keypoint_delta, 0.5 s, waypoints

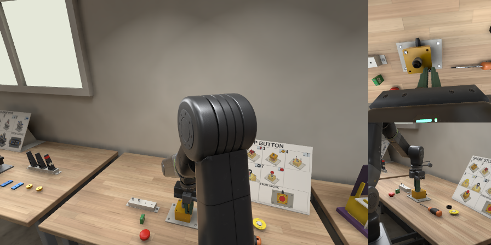R 20 570 528, 0 100 0, 97 0 -25, 7. Base. Camera 639, 0 34 94, 100 0 0

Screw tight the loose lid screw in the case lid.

R500500500524499513476499487 B500500500
